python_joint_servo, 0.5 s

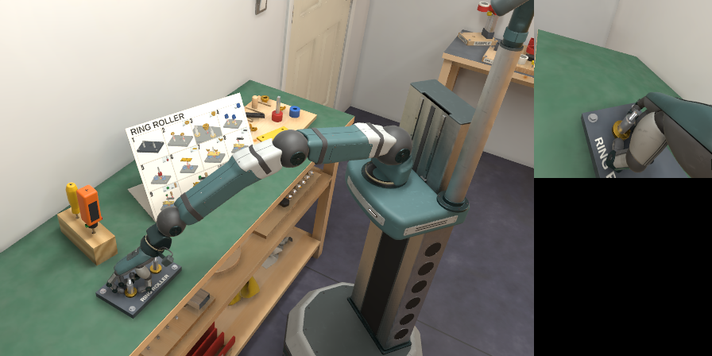R joints -2 73 49 19 22, 841 52 12, 6 23 -97, 96 -27 -1, 20, tips 17 23 106, 17 72 107, 6 44 64. Torso joints 670. Base. Camera 912 993 1133, -33 -71 -62, -92 38 7
arm.servo_j([-0.032, 1.273, 0.855, 0.336, 0.391])
arm.gripper.move(0.020)
arm.move_thumb(0.017, 0.023, 0.106)
arm.move_index(0.017, 0.072, 0.107)
arm.move_middle(0.006, 0.044, 0.064)
torso.move(0.670)
base.move(0.000, 0.000, 0.000)

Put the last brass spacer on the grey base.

arm.gripper.move(0.025)
arm.move_thumb(0.016, 0.019, 0.106)
arm.move_index(0.016, 0.075, 0.107)
arm.move_middle(0.006, 0.043, 0.073)
